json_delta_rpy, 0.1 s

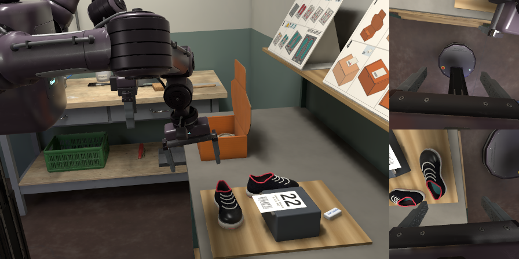R 459 -18 1002, 16 13 -98, -99 9 -15, 110. L 301 65 1118, 0 0 -100, 0 -100 0, 110. Base. Camera 383 -906 1449, 8 93 -37, 99 -11 -5

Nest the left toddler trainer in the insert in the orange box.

{"right": {"position": {"x": 4.7, "y": -2.6, "z": 1.6}, "rotation": {"roll": -1.7, "pitch": -1.4, "yaw": 1.6}}}
